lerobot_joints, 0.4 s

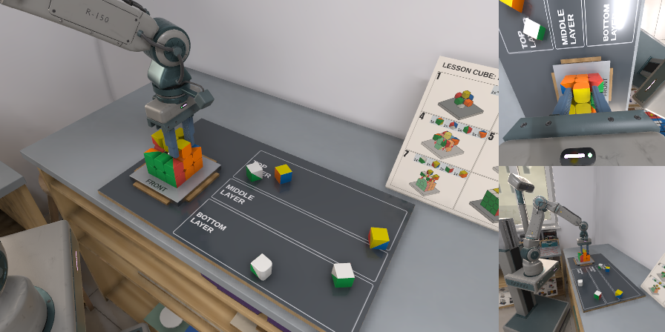R joints -71 18 -49 113 16 55 71, 435 206 890, 1 0 -100, -84 -54 -1, 39. Torso joints 377. Camera 325 -405 1351, 31 70 -65, 92 -40 1
{"j1.pos": -70.5, "j2.pos": 18.1, "j3.pos": -49.0, "j4.pos": 113.3, "j5.pos": 16.2, "j6.pos": 55.0, "j7.pos": 71.0, "grip.pos": 35, "t1.pos": 377.0}

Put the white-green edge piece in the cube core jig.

{"j1.pos": -70.9, "j2.pos": 16.0, "j3.pos": -50.0, "j4.pos": 112.0, "j5.pos": 14.2, "j6.pos": 57.7, "j7.pos": 71.9, "grip.pos": 35, "t1.pos": 376.9}
